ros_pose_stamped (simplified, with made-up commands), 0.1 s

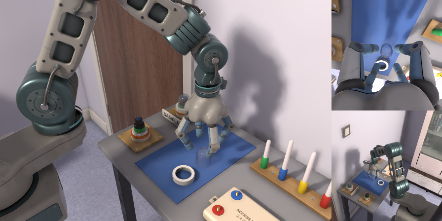R 528 -161 77, 0 0 -100, -49 -87 0, 62, tips 0 -40 157, 40 0 157, 0 40 157, -40 0 157. Camera 75 -551 591, 52 64 -56, 75 -66 -4
pose: {position: {x: 0.5276, y: -0.1611, z: 0.0772}, orientation: {x: -0.968, y: 0.251, z: -0.001, w: 0.001}}
gripper: {position: 0.0617}
thumb: {thumb_x: 0.0000, thumb_y: -0.0402, thumb_z: 0.1572}
index: {index_x: 0.0403, index_y: 0.0000, index_z: 0.1572}
middle: {middle_x: 0.0000, middle_y: 0.0405, middle_z: 0.1572}
ring: {ring_x: -0.0403, ring_y: 0.0000, ring_z: 0.1571}

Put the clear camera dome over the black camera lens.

pose: {position: {x: 0.5277, y: -0.1611, z: 0.0731}, orientation: {x: -0.968, y: 0.252, z: -0.001, w: 0.001}}
gripper: {position: 0.0619}
thumb: {thumb_x: 0.0000, thumb_y: -0.0403, thumb_z: 0.1572}
index: {index_x: 0.0404, index_y: 0.0000, index_z: 0.1571}
middle: {middle_x: 0.0000, middle_y: 0.0415, middle_z: 0.1571}
ring: {ring_x: -0.0404, ring_y: 0.0000, ring_z: 0.1570}
